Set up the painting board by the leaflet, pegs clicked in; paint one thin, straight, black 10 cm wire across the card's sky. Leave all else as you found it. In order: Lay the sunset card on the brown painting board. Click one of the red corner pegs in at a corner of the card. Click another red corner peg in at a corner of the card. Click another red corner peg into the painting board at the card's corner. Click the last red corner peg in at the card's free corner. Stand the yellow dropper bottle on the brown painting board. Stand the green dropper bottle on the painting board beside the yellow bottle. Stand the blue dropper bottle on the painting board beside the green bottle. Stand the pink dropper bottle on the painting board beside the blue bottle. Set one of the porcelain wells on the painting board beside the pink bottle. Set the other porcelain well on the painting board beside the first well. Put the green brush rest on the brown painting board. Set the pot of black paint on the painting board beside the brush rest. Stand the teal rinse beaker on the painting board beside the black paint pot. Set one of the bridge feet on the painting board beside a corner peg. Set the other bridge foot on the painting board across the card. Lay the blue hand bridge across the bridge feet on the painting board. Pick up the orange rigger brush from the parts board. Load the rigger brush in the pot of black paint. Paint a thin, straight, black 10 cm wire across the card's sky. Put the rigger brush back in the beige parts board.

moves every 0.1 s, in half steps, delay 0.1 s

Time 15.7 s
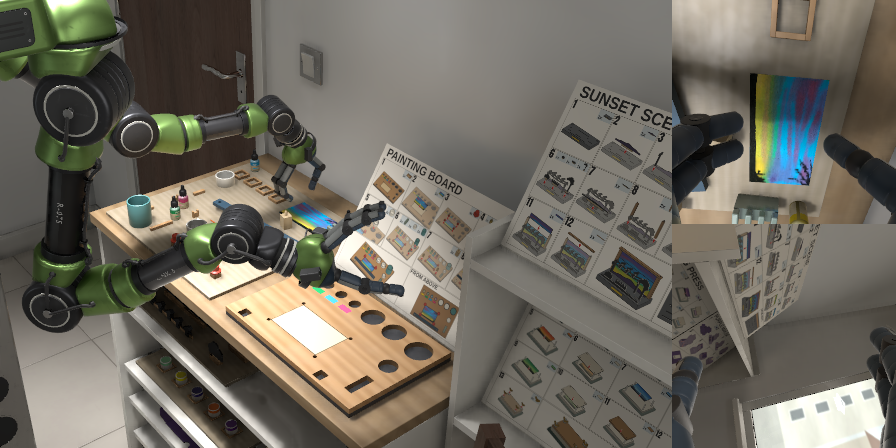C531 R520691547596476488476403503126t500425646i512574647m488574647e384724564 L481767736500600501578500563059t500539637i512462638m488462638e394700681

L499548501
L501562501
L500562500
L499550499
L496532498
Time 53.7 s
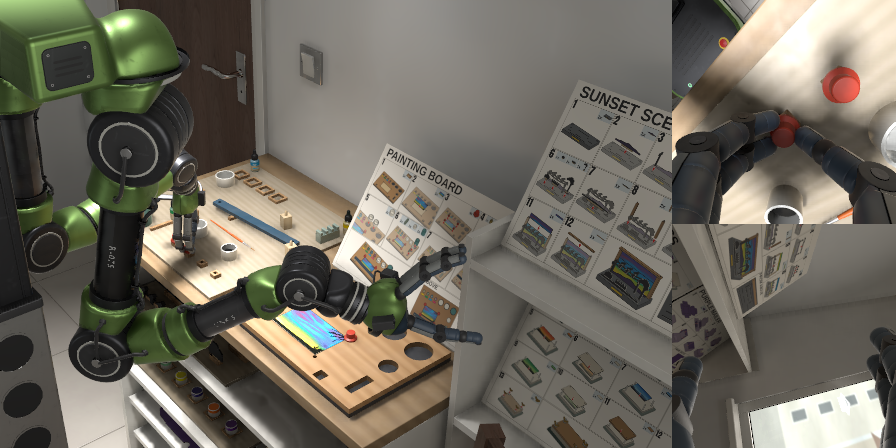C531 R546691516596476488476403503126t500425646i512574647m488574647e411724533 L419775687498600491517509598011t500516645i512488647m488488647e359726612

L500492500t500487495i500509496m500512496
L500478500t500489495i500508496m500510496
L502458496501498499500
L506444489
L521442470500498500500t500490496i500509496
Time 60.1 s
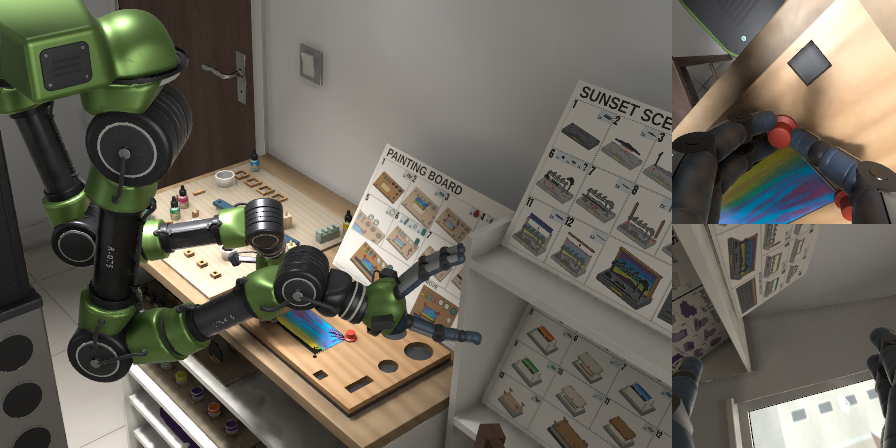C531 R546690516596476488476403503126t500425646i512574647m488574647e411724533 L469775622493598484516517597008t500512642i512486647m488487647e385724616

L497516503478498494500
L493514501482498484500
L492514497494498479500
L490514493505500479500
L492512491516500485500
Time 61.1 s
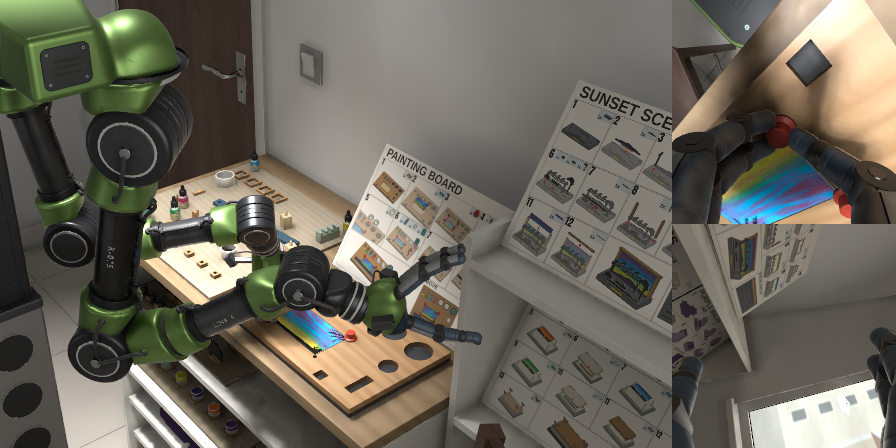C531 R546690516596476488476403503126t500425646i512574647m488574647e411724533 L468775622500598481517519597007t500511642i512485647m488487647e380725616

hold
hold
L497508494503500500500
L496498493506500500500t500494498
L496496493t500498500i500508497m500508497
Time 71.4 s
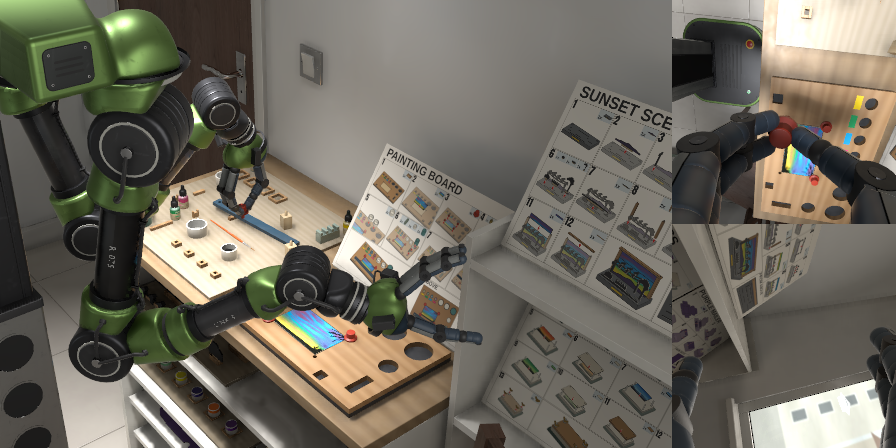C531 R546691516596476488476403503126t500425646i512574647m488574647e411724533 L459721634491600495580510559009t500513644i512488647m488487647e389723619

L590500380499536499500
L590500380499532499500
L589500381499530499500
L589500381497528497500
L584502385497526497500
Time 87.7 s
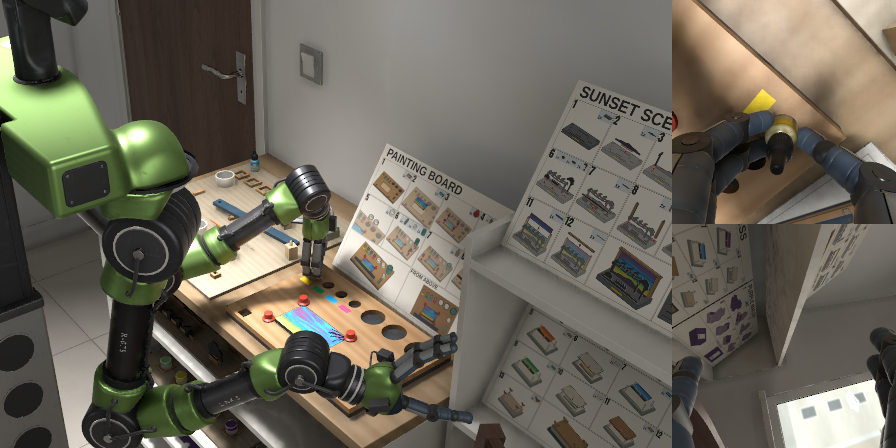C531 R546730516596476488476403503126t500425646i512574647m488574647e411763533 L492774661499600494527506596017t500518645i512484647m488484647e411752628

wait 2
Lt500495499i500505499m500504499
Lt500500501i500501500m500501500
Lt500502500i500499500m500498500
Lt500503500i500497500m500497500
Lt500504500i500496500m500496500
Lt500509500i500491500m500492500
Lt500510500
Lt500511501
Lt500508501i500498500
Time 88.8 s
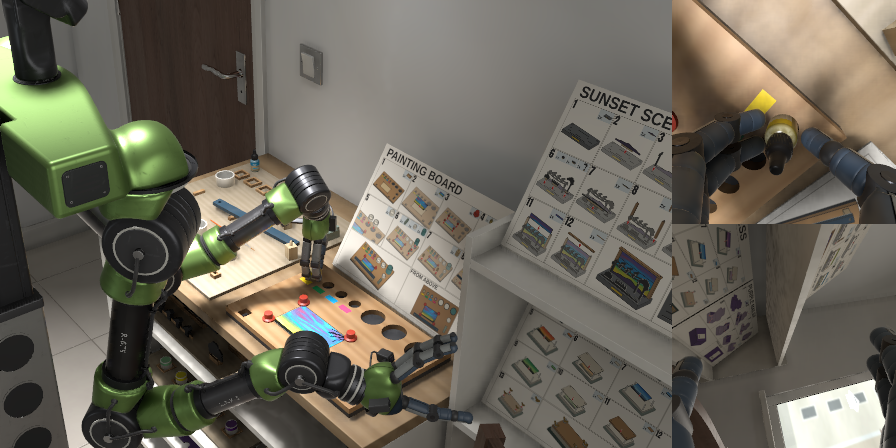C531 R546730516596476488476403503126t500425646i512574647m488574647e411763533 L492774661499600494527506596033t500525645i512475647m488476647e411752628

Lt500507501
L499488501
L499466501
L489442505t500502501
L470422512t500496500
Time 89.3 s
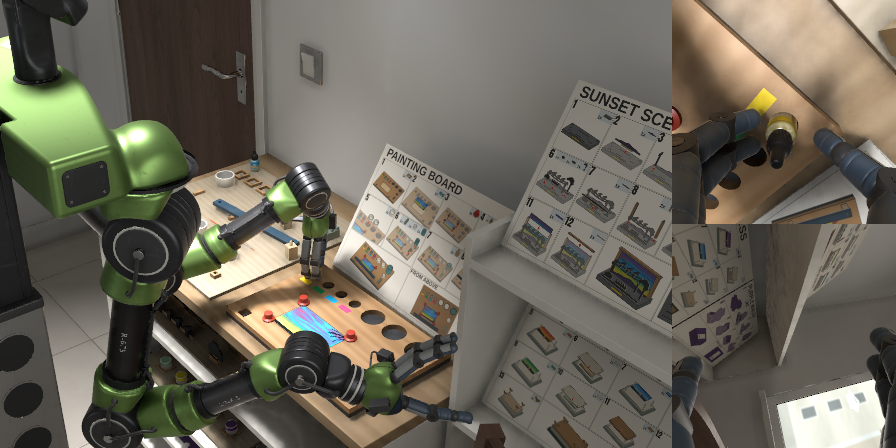C531 R546730516596476488476403503126t500425646i512574647m488574647e411763533 L492771661499600494527507596042t500533646i512474647m488474647e412751629

L441420525500496500500t500495500
L411432540500492500500
L385452553500488500500t500497500
L374470561501484499500
L368484567503482497500
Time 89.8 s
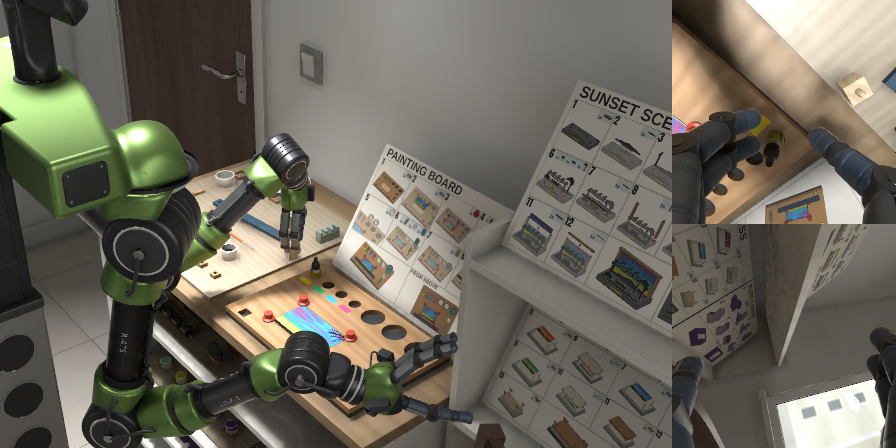C531 R546730516596476488476403503126t500425646i512574647m488574647e411763533 L475758669500600494522506597036t500527646i512474647m488474647e407754632

L369494571503478497500
L372498574503476497500
L376500578503474497500
L377498582503474497500
L380498585503472500500
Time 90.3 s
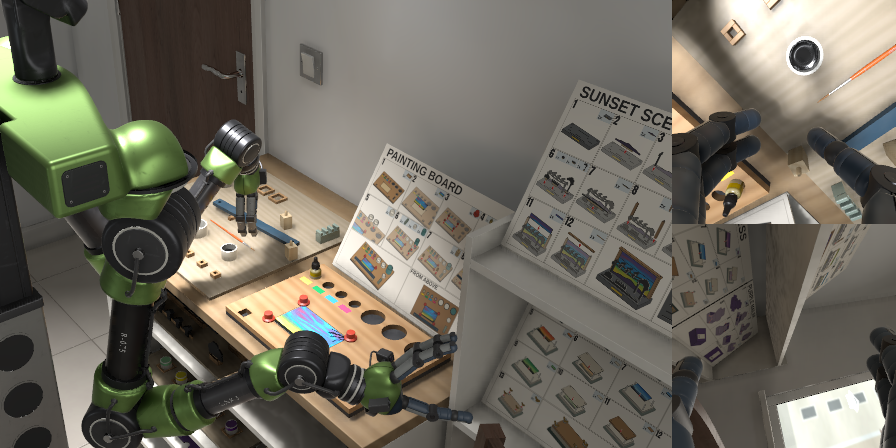C531 R546730516596476488476403503126t500425646i512574647m488574647e411763533 L451757684504600496506504600036t500527646i512474647m488474647e393759635

L381500590501472501500
L387500593500470503500
L391500597498470504500
L395498601497470506500
L396498606497472506500
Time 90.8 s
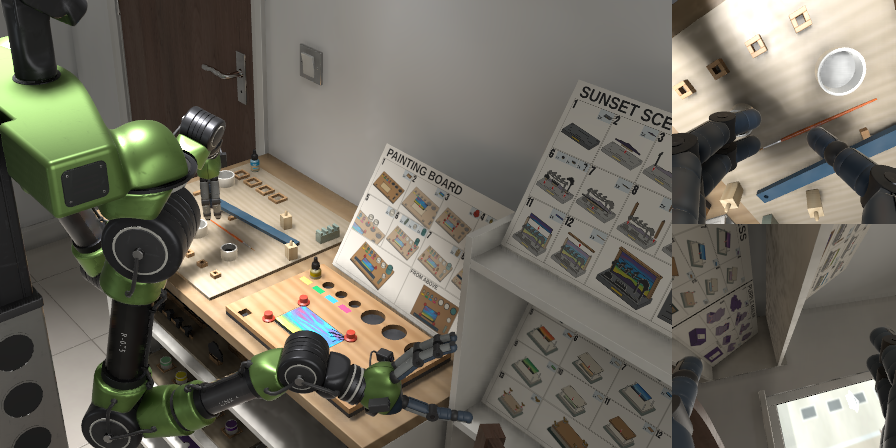C531 R546729516596476488476403503126t500425646i512574647m488574647e411763533 L428758703503600496486505599036t500527646i512474647m488474647e386759641

L399498609498472504500
L405500609500474503500
L412504608500476503500
L426510594501480501500
L445520573501486501500
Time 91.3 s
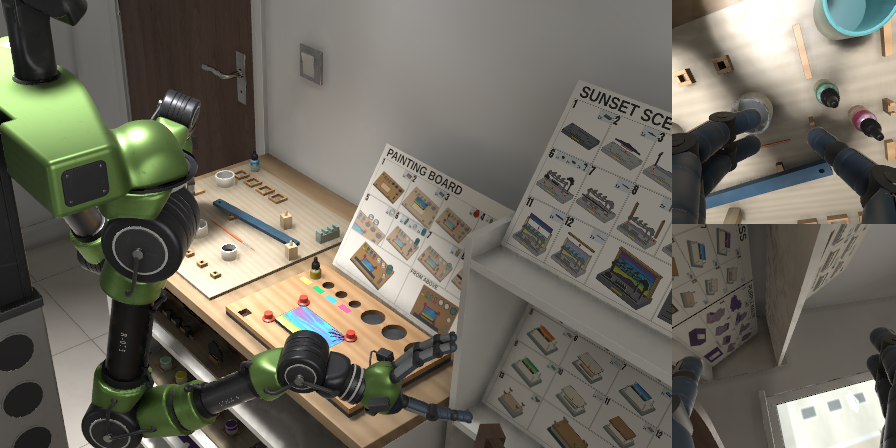C531 R546729516596476488476403503126t500425646i512574647m488574647e411763533 L410758724502600494469506595036t500527646i512474647m488474647e383756652

L466520546
L482514522
hold
hold
hold
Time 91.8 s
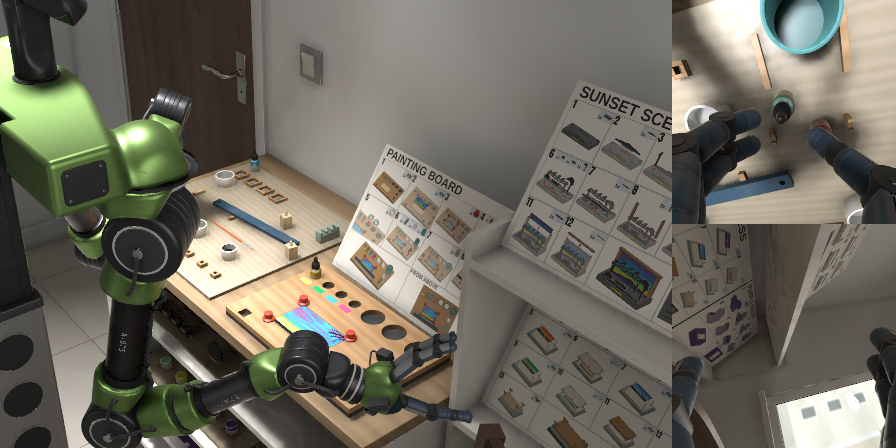C531 R546729516596476488476403503126t500425646i512574647m488574647e411763533 L406761730502600495466505594036t500527646i512474647m488474647e381756654

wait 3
L500500497
hold
hold
L497520494
L496540490500498500500
L496562490
L496568493t500495500i500505500m500504500
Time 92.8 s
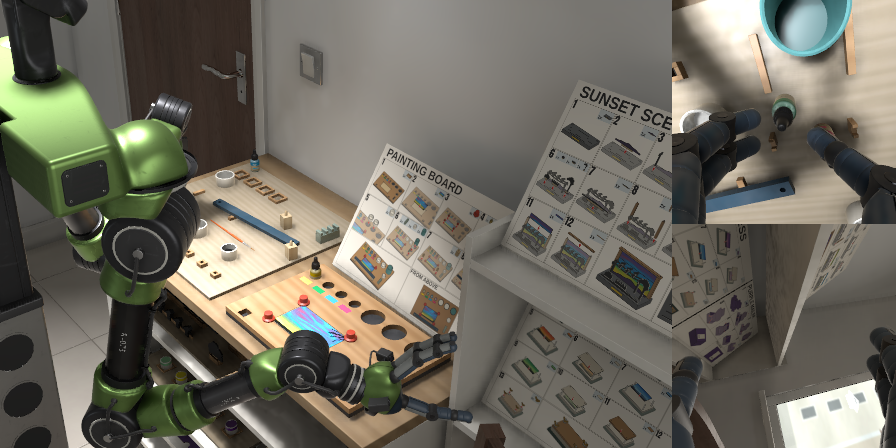C531 R546729516596476488476403503126t500425646i512574647m488574647e411763533 L406766729502600495465505594036t500527646i512474647m488474647e380757651

L499560496t500494500i500506500m500505500
L499544499t500494500i500506500m500505500
L499524499t500494500i500506500m500505500
L499510499t500494500i500506500m500505500
Lt500494500i500506500m500505500
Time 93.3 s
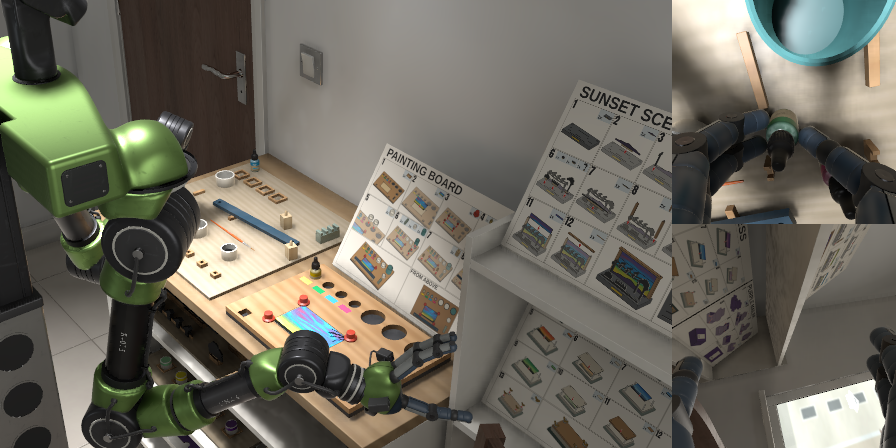C531 R546729516596476488476403503126t500425646i512574647m488574647e411763533 L406775729502600495465505593020t500519646i512482647m488481647e378759647

Lt500499500i500501500m500505500
Li500501499m500502500
Lt500494498i500506498m500503499
Lt500489496i500509497m500505498
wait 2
L500476497t500491497m500505498
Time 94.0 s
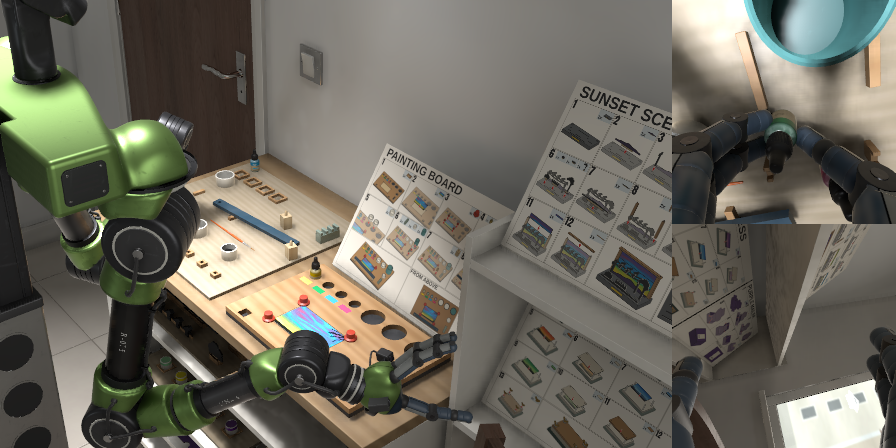C531 R546729516596476488476403503126t500425646i512574647m488574647e411763533 L406775729502600495465505593016t500517646i512483647m488483647e378759647

L504452493
L525430477t500492497
L547424456500504500500
L573436432500510500500
L592452414500514500500
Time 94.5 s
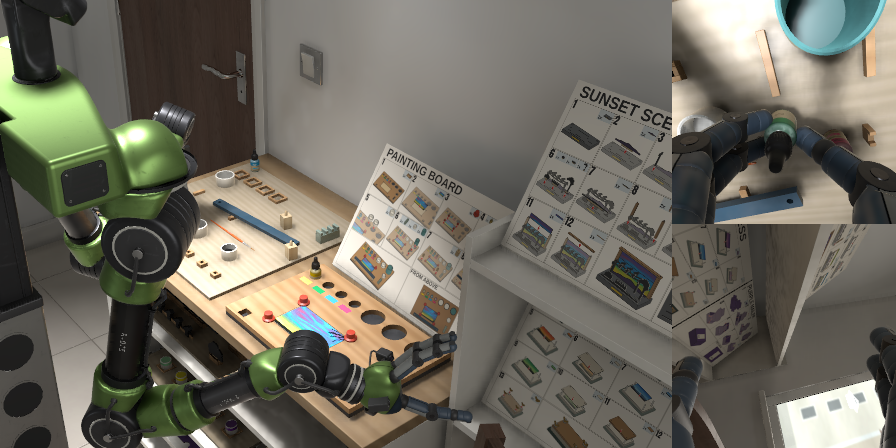C531 R546729516596476488476403503126t500425646i512574647m488574647e411763533 L410765725502600495466505594016t500517646i512483647m488483646e382758649

L604472403500518500500t500490497i500509497m500507498
L608484399500518497500t500489496i500510497m500508497
L608492399500520497500
L608496399502520496500i500511496
L608500396502522496500
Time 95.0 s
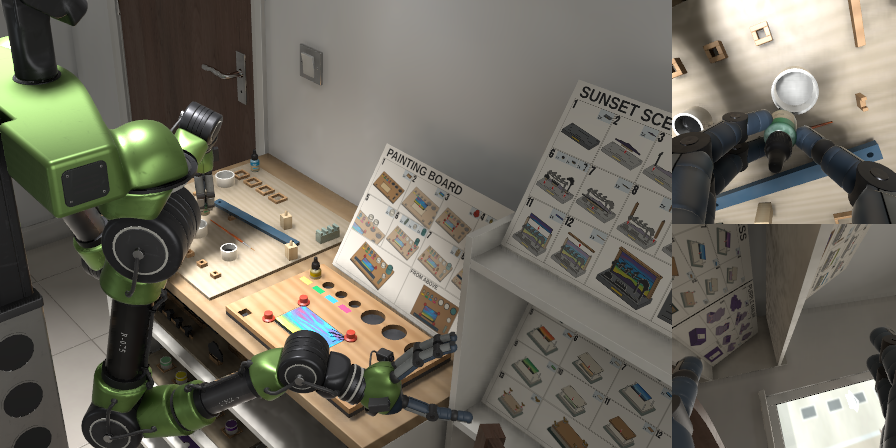C531 R546729516596476488476403503126t500425646i512574647m488574647e411763533 L430760707502600496477504597016t500516645i512483647m488484646e389758642

L608500396503522494500
L608500396503522494500
L608498399503520494500
L608498399502520496500
L608498399500520494500
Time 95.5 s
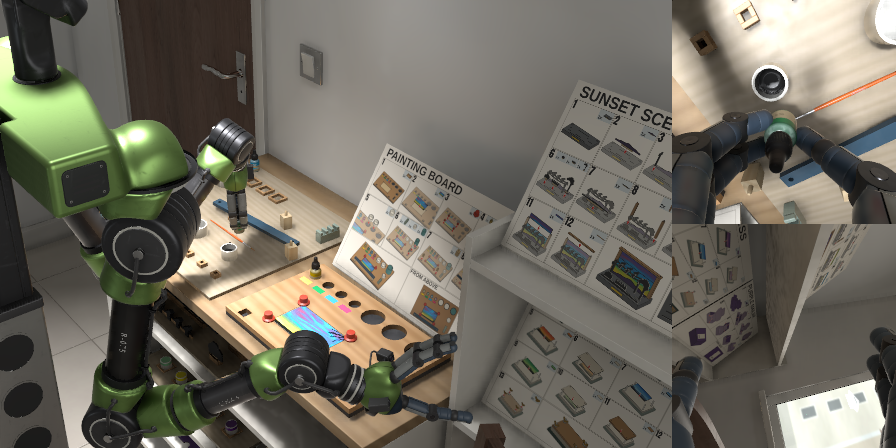C531 R546730516596476488476403503126t500425646i512574647m488574647e411763533 L452760686504600498492502600016t500516646i512483647m488484646e395758634

L609498397499518496500
L608498399499518496500
L608498399499516499500
L608498399497516500500
L608498399497514503500
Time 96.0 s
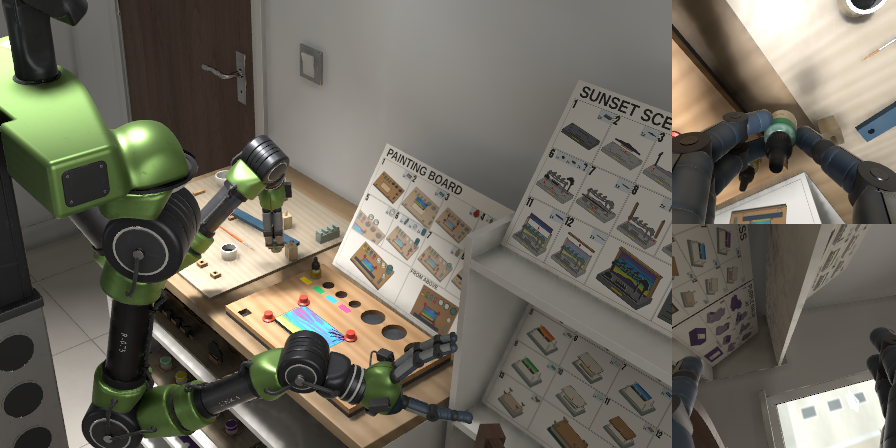C531 R546730516596476488476403503126t500425646i512574647m488574647e411763533 L474760666506600498504502600016t500516646i512483647m488484646e405755629

L609498400497514503500
L609498400497512503500
L609498400497510503500
L608498399497508506500
L608498399498508504500
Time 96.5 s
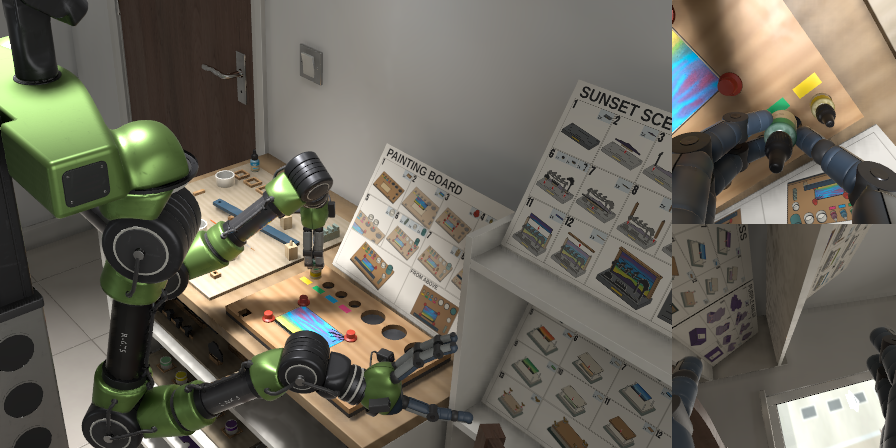C531 R546730516596476488476403503126t500425646i512574647m488574647e411763533 L496760646502600496512504599016t500516646i512483647m488484646e420746622

L608498399498506504500
L606498400499506501500
L601502406
L590508415
L567518437
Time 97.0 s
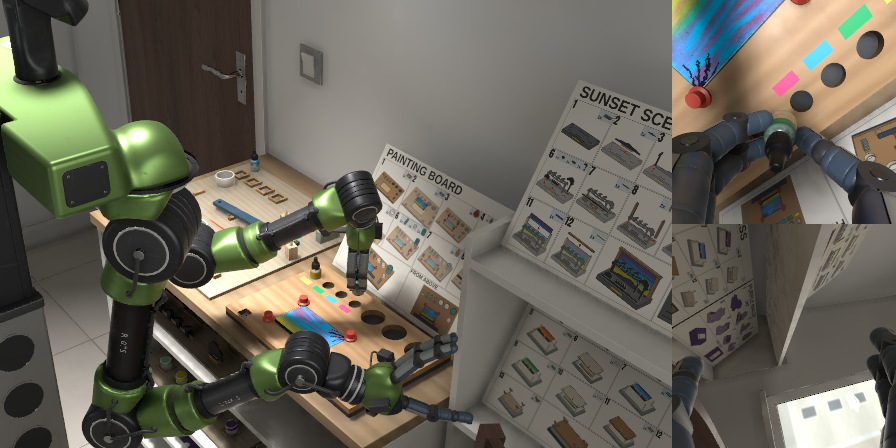C531 R546730516596476488476403503126t500425646i512574647m488574647e411763533 L518761627499600495516505599016t500516645i512483647m488484646e436732614

L542526460
L518522481
L504514493
hold
hold
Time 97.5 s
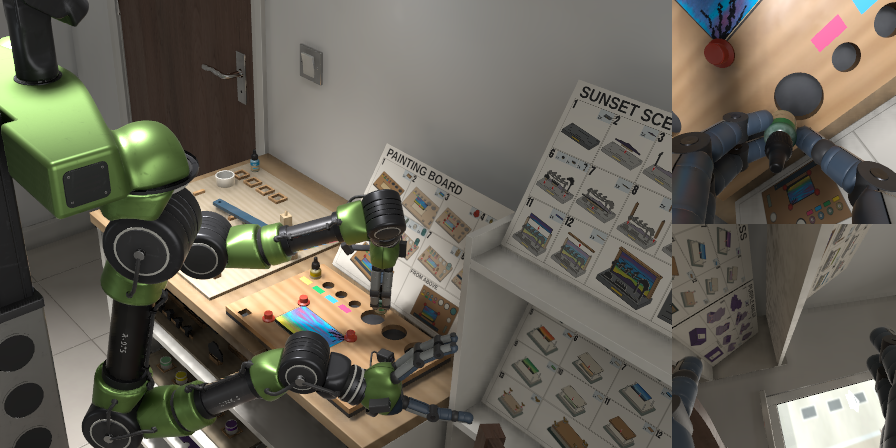C531 R546730516596476488476403503126t500425646i512574647m488574647e410763533 L525765620499600495516505599016t500516645i512483647m488484646e439728611

hold
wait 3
L496498504
hold
hold
hold
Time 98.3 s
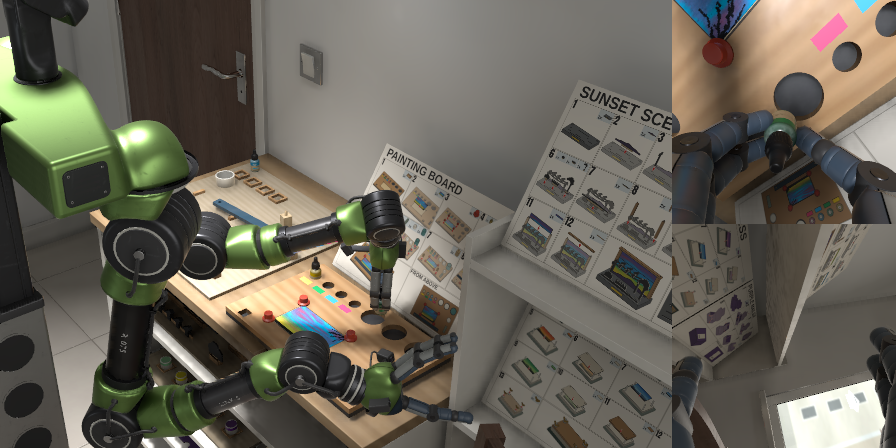C531 R546730516596476488476403503126t500425646i512574647m488574647e410763533 L525765620499600495516505599016t500516645i512483647m488484646e438728611

hold
B500504500
B500515500
B500530500
B500545500
B500555500
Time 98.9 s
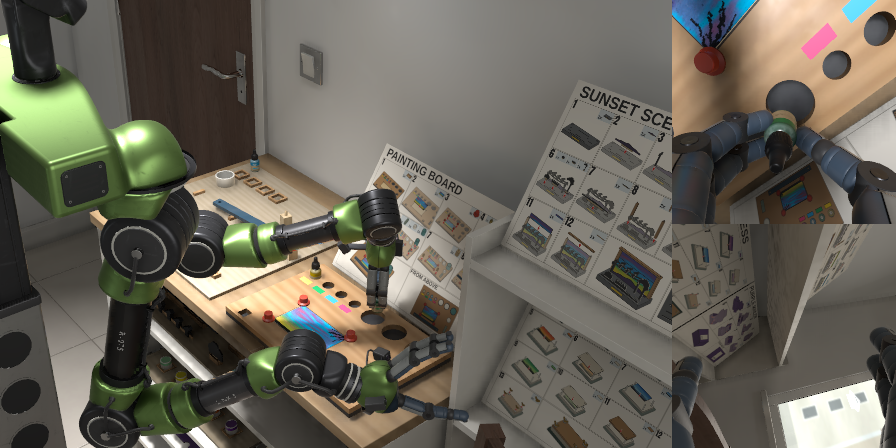C531 R542730521596476488476403502126t500425646i512574647m488574647e404763542 L521765625499600495516505599016t500516645i512483647m488484646e432729620

L493496504 B500561500
B501560500
B501554500
B500543500
B500529500
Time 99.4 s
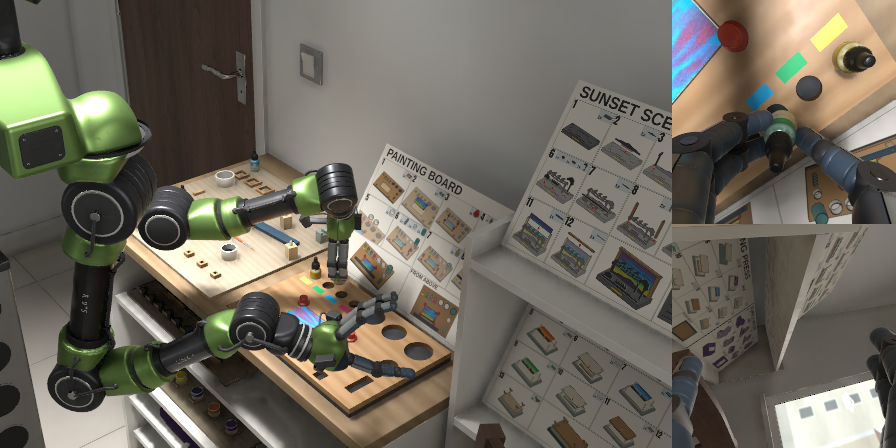C531 R523729546596476488476403503126t500425646i512574647m488574647e386763564 L502765650500600494516506598016t500516645i512483647m488484646e414728642

B500513500
hold
hold
hold
hold
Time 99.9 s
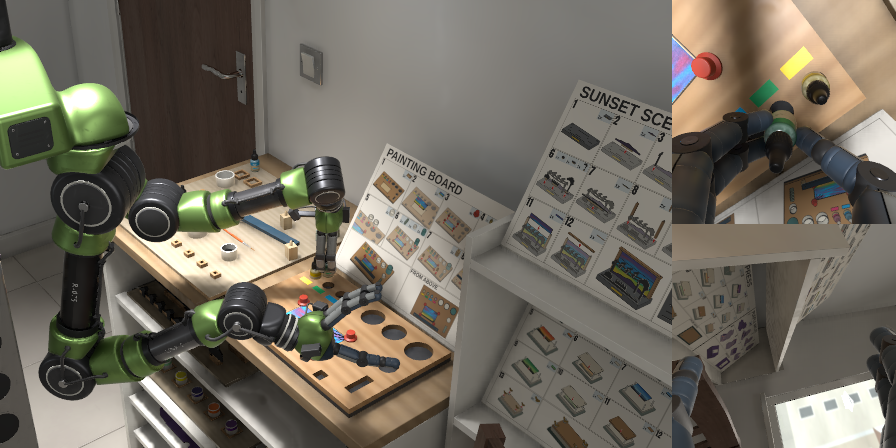C531 R520730548596476488476403503126t500425646i512574647m488574647e384763566 L499765652499600495516505599016t500516645i512483647m488484646e412728644

hold
hold
hold
hold
hold
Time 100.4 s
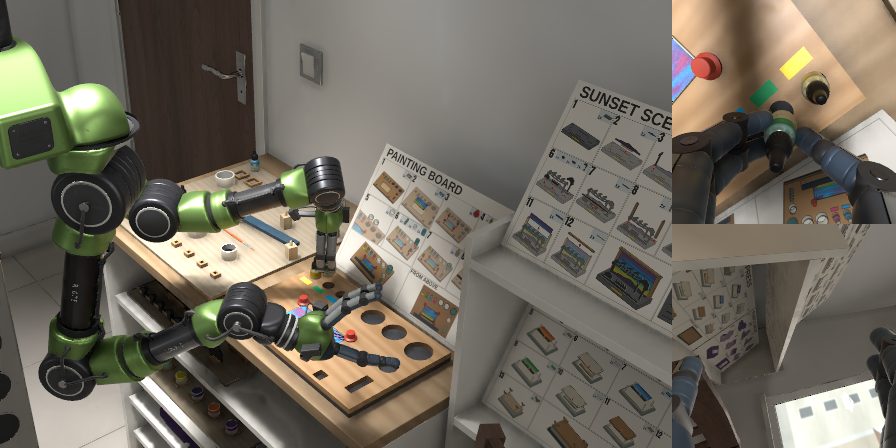C531 R520730549596476488476403503126t500425646i512574647m488574647e384763566 L499765653499600495516506599016t500516645i512483647m488484646e412728644

hold
hold
L497508500
L497518497501500501500
L497526497501500504500
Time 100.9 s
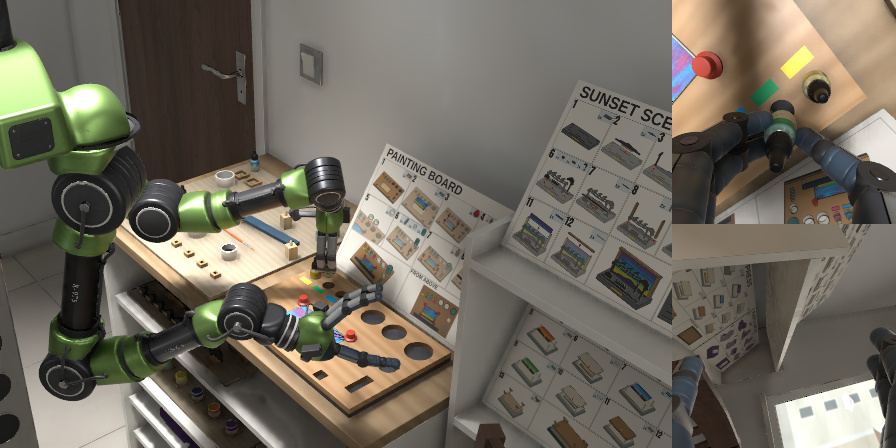C531 R520730549596476488476403503126t500425646i512574647m488574647e384763566 L499765653500600495516505599016t500516645i512483647m488484646e412728644

L497526497
L497518500
L497512500
L497506500
L497506500
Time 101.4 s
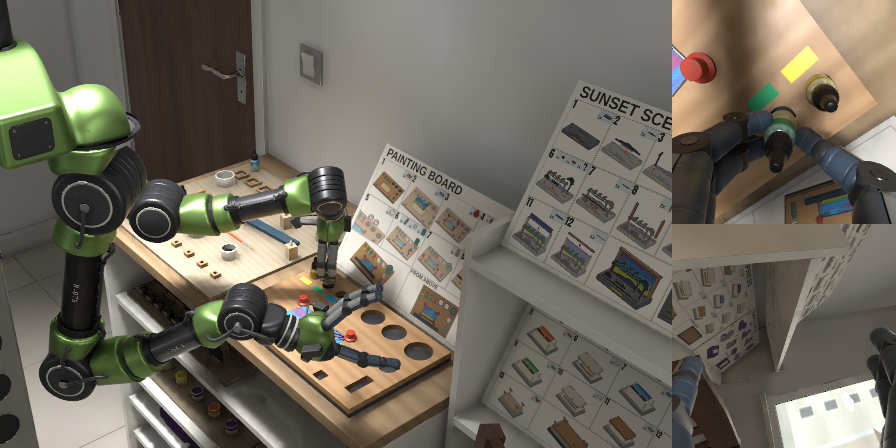C531 R520730549596476488476403503126t500425646i512574647m488574647e384763566 L499770652497600495516505599016t500516645i512483647m488484646e412728644

L497506500
L497506500
L497506500
L497508500
L497510500
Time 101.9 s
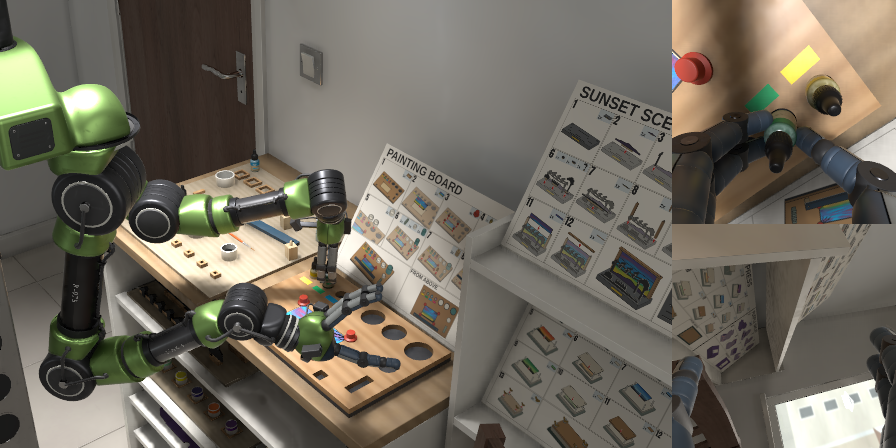C531 R520730549596476488476403503126t500425646i512574647m488574647e384763566 L499771652498600495516505599016t500516645i512483647m488484646e412729644

L497512500
L497512500
L497512500
L497508500
hold
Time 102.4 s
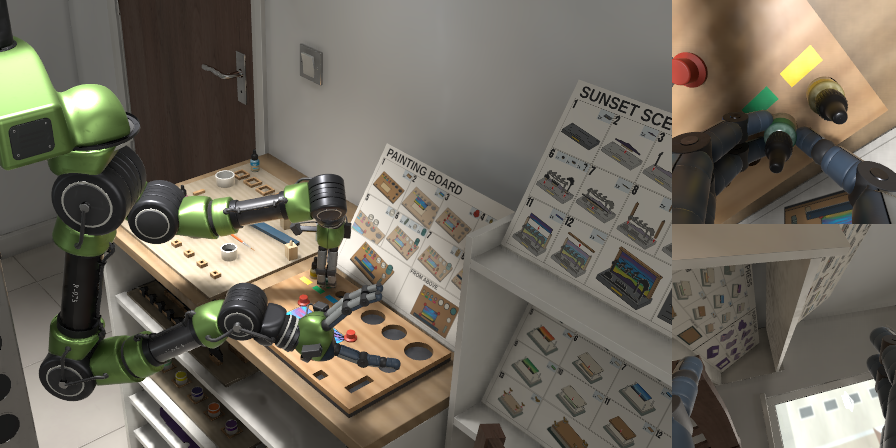C531 R520730549596476488476403503126t500425646i512574647m488574647e384763566 L499774652497600495516505599016t500516645i512483647m488484646e412729644

hold
Lt500492497i500508498m500506498
Lt500497499i500503499m500502499
Lt500501500i500499500m500499500
Lt500502500i500498500m500498500
Lt500504500i500497500m500497500
Lt500505500i500496500m500496500
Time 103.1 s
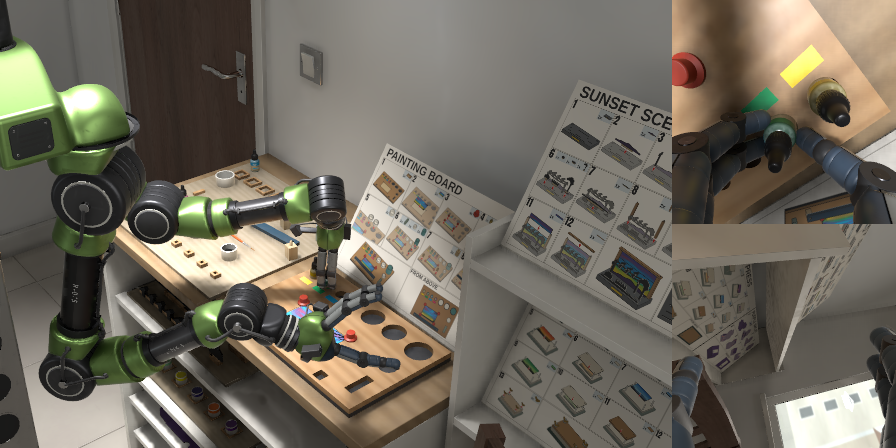C531 R520730549596476488476403503126t500425646i512574647m488574647e384763566 L499774652498600495516505599020t500518645i512480647m488482646e412729644

Lt500511500i500492499m500491500
Lt500512500i500494499m500493500
Lt500511500m500496500
Lt500508501i500499500
L497496503
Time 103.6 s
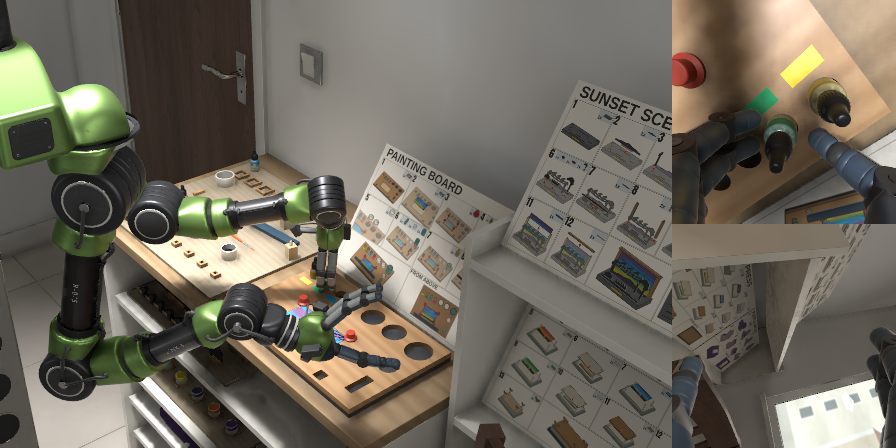C531 R520730549596476488476403503126t500425646i512574647m488574647e384763566 L499774652498600495516505599038t500529645i512474646m488474646e412729644

L497476503500502500500
L494448503500504500500t500502501
L487410507500508497500t500498500
L471384513500514494500t500496500
L450376528500516489500t500496500
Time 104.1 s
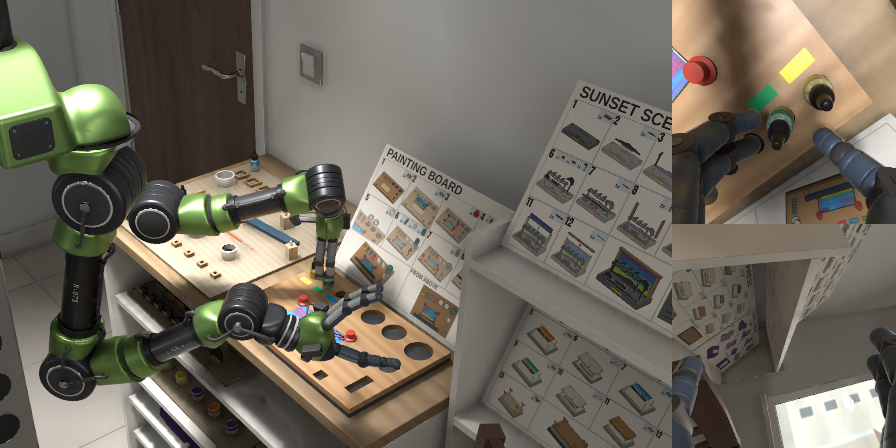C531 R520730549596476488476403503126t500425646i512574647m488574647e384763566 L498763653499600495520505598039t500530646i512474646m488474646e411729644

L426382544502516487500t500497500
L406402561502512484500
L394420574503510483500
L390438587505506482500
L388452597506504483500
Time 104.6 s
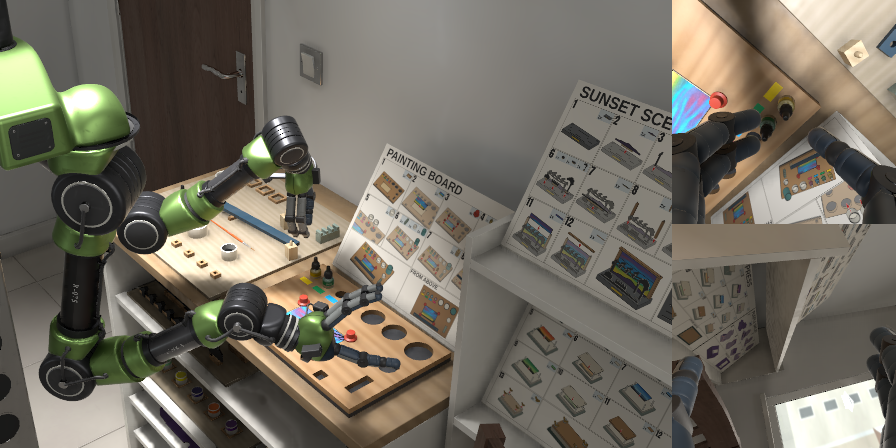C531 R520730549596476488476403503126t500425646i512574647m488574647e384763566 L481744665510599496529501596036t500528646i512474646m488474646e402740650

L392464607507500488500
L397474616506498492500
L406484622506496497500
L414490627504494502500
L424494632504492507500
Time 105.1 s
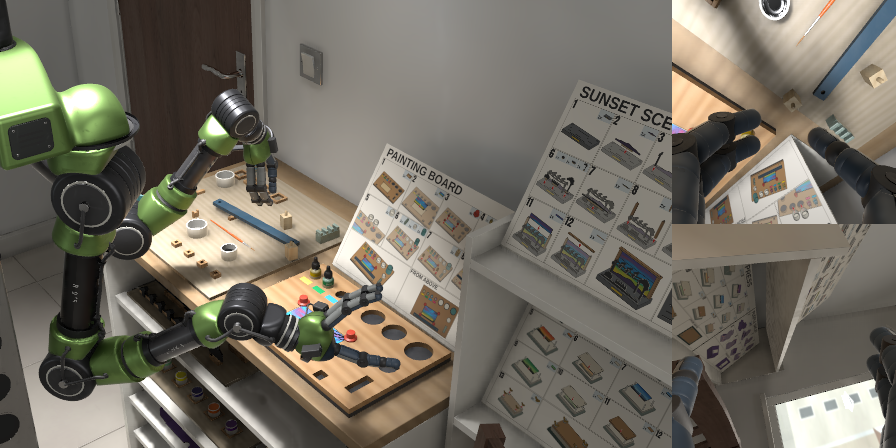C531 R520730549596476488476403503126t500425646i512574647m488574647e384763566 L462739687516599500528495596036t500528646i512474646m488474646e391748659

L432496638501492510500
L442498642500492514500
L450498646498492516500
L457498647495492515500
L464498649494494514500
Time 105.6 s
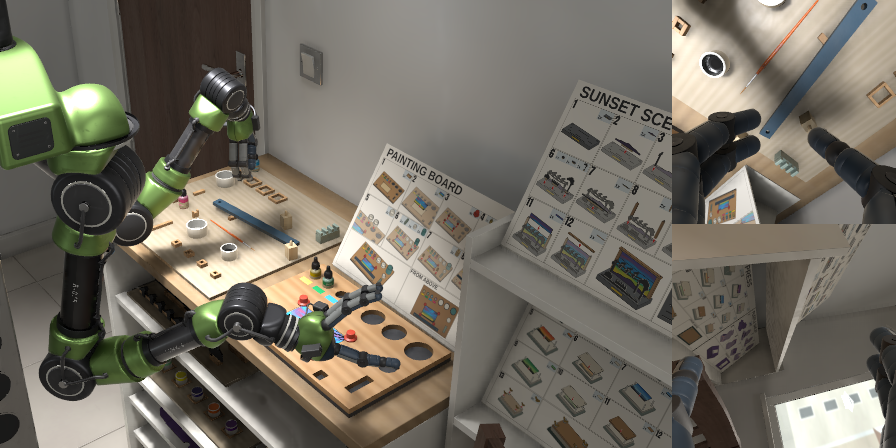C531 R520730549596476488476403503126t500425646i512574647m488574647e384763566 L451738715507600500523498597036t500528646i512474646m488474646e389746673

L471498650493496512500
L478498652494498511500
L485498651
L491500651497502506500
L495502650
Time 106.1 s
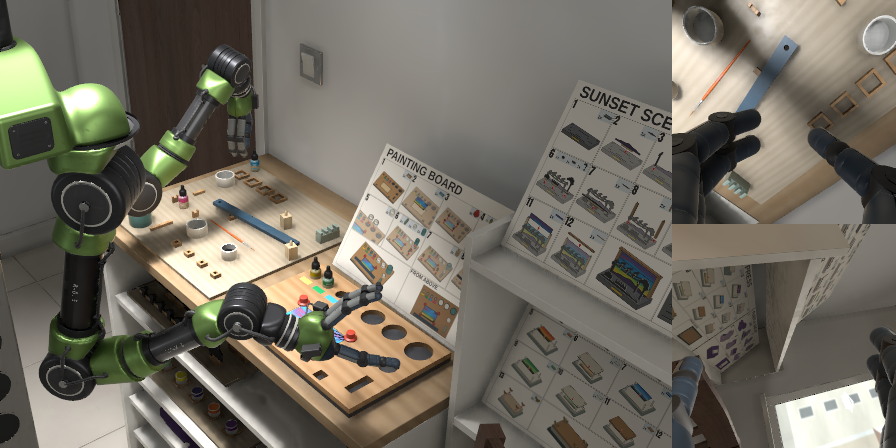C531 R520730549596476488476403503126t500425646i512574647m488574647e384763566 L447739745500600495521505598036t500528646i512474646m488474646e391737690

L499506651499506501500
L504514650500506500500
L508522649501510499500
L514536643503510497500
L516552636503512497500
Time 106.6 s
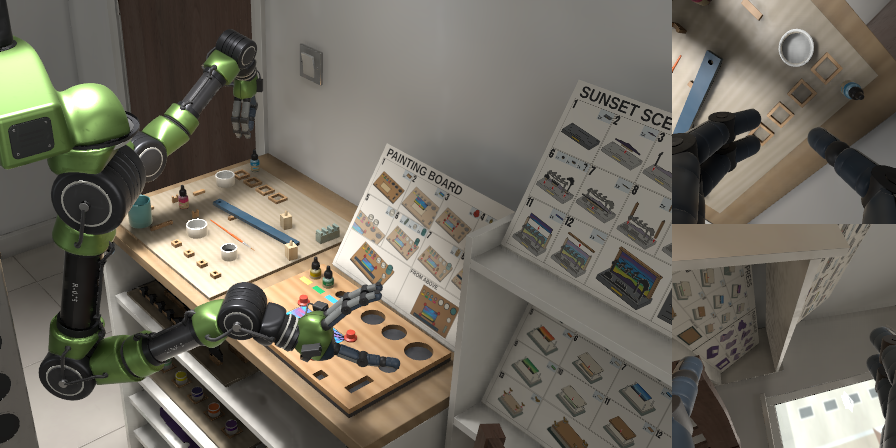C531 R520729549596476488476403503126t500425646i512574647m488574647e384763566 L448742775498600494526507596036t500528646i512474646m488474646e391724706

L516574617503514497500
L513590592503516497500
L509590560503516497500
L506576533503512497500
L505548511
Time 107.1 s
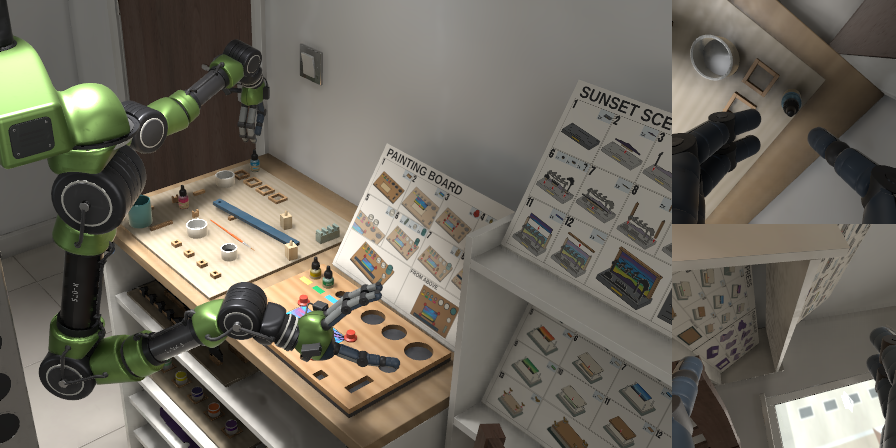C531 R520729549596476488476403503126t500425646i512574647m488574647e384763566 L450758794498600494535506593036t500527646i512474646m488474646e391714714

hold
L500508497501502499500
hold
hold
hold
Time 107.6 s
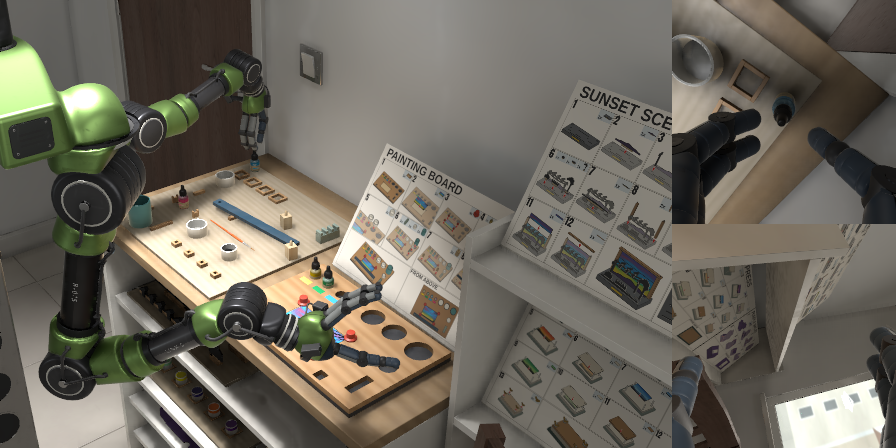C531 R520729549596476488476403503126t500425646i512574647m488574647e384763566 L451761794498600495537505593036t500527646i512474646m488474646e391715714

hold
hold
L502498496
hold
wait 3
L494518497
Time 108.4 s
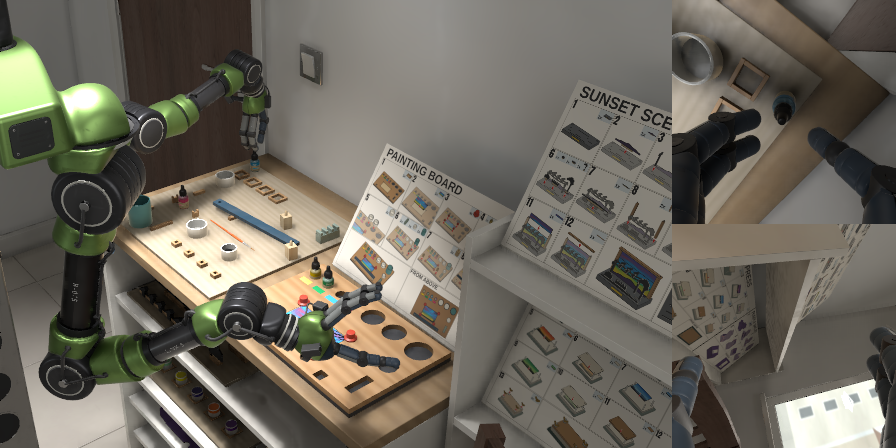C531 R520729549596476488476403503126t500425646i512574647m488574647e384763566 L451761794498600495537505593036t500527646i512474646m488474646e391715714

L492540497
L490562495
L493568496t500495500i500504500m500504500
L497558497i500505500
L499542499t500495500m500504500
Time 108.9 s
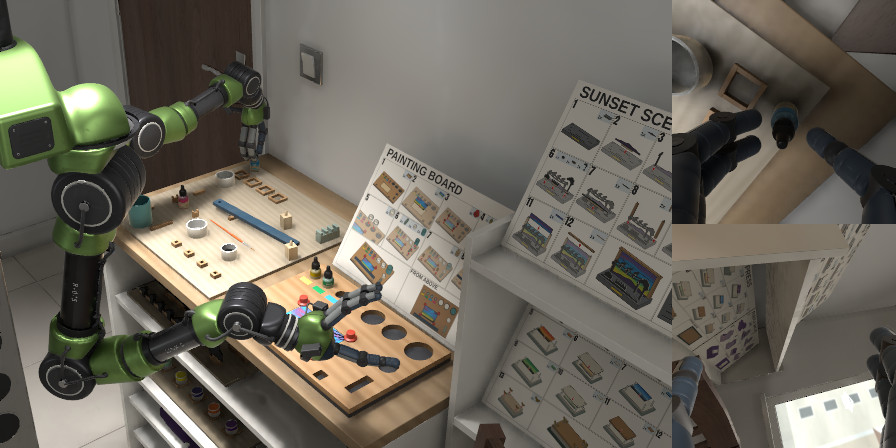C531 R520729549596476488476403503126t500425646i512574647m488574647e384763566 L450772793498600495537506593030t500524646i512476646m488477646e390717713

L499522499t500495500i500505500m500504500
Lt500495500i500505500m500504500
Lt500495500i500505500m500504500
Lt500495500i500505500m500504500
Lt500499500i500501500m500504500
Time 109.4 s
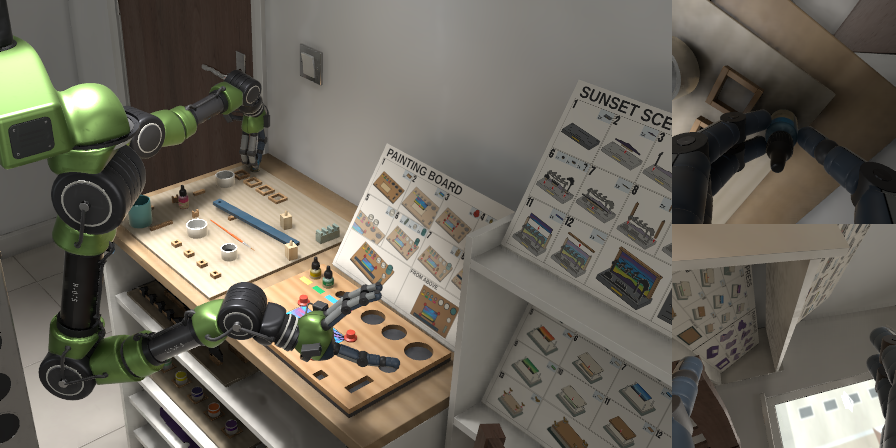C531 R520729549596476488476403503126t500425646i512574647m488574647e384763566 L450775793498600495537505593019t500518646i512482647m488482646e390717713

Li500499500m500504501
Lt500497499i500502499m500501500
Lt500493498i500505499m500502499
Lt500490497i500508498m500504498
Lm500505498
L497486497m500506498
L499462496500498500500i500508498
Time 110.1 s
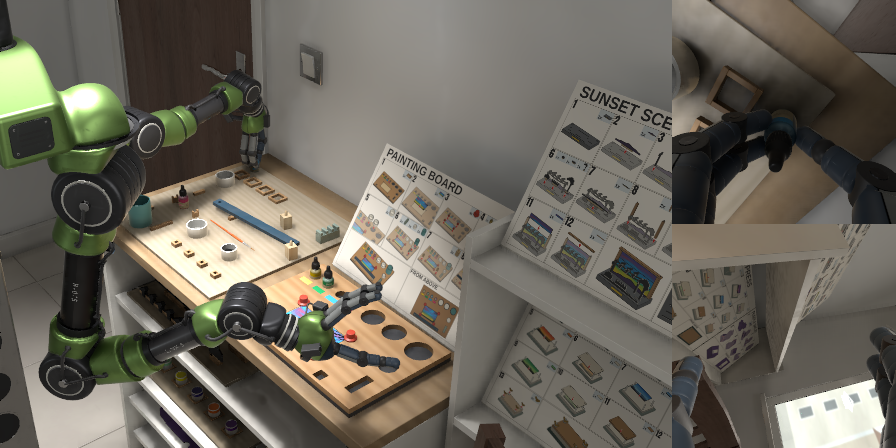C531 R520729549596476488476403503126t500425646i512574647m488574647e384763566 L450775793498600495537505593016t500516646i512482647m488483647e390717713

L502428487500494500500
L508398473500490500500t500491497
L517384448500488500500i500509497m500506498
L526384423500490500500t500490496m500507497
L536400398i500510496m500508497
